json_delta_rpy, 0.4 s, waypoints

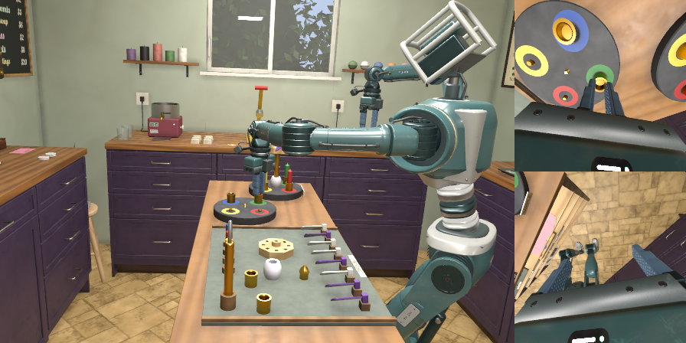R 380 -292 1140, 0 0 -100, 0 -100 0, 110. L 546 225 951, 0 -1 -100, -9 -100 1, 18. Base. Camera -249 1377 1368, 56 -80 -24, -81 -58 4

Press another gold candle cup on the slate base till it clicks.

{"right": {"position": {"x": 2.7, "y": 0.9, "z": -0.8}, "rotation": {"roll": -0.1, "pitch": 0.1, "yaw": 0.0}}, "left": {"position": {"x": 0.1, "y": 0.0, "z": -20.0}, "rotation": {"roll": -0.1, "pitch": 0.6, "yaw": -0.1}}, "base": {"forward": 0.1, "left": -0.1, "turn_left": 0.0}}
